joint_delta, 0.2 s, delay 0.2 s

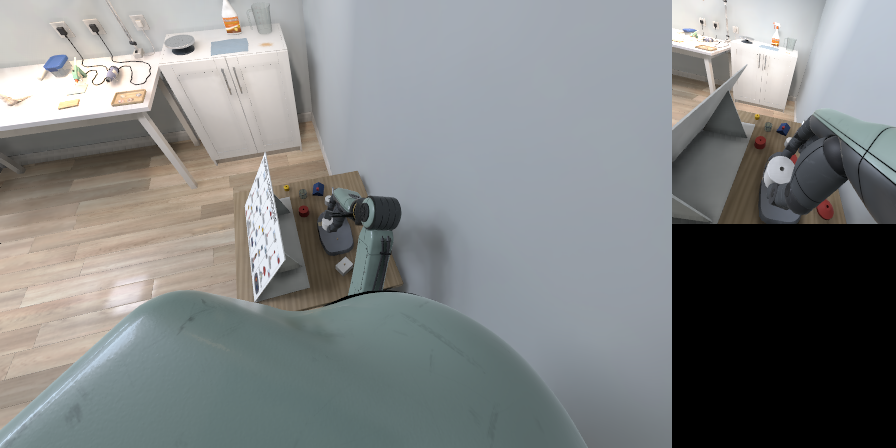R joints -24 5 133 27 -102 8, 413 289 979, -24 30 -92, 79 61 -1, 24, tips 20 26 148, 20 85 150, 8 53 77, -13 51 67. Torso joints 643. Base. Head 35 58. Camera 86 39 1609, 44 30 -85, 57 -82 0

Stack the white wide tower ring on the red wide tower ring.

R463624462417458616485t501513497i502487497m500500500r500500500 B500500500 E500500
